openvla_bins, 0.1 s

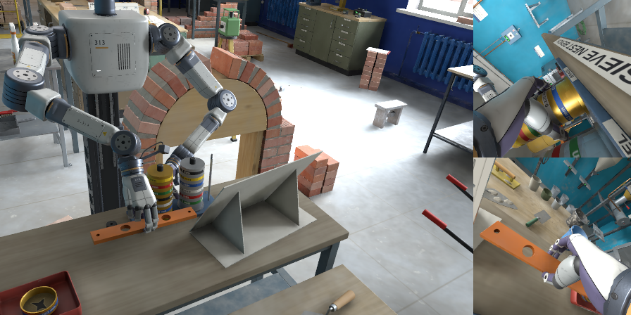R -250 178 1087, -10 87 48, 51 46 -73, 36, tips 15 21 124, 24 72 125, 6 72 125, -10 40 58, -21 40 53. L -256 135 1316, 26 61 -74, 96 -7 28, 96, tips 15 11 123, 21 -103 125, 4 -103 125, -12 -103 122, -27 -102 103. Base. Camera 856, 10 -87 -49

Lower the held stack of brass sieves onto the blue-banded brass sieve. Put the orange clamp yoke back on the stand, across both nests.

130 111 122 128 128 128 56 128 128 128 128 128 128 128 128 128 128 128 127 128 128 127 125 125 133 128 128 128 255 128 128 128 128 128 128 128 128 128 128 128 128 128 128 128 128 128 128
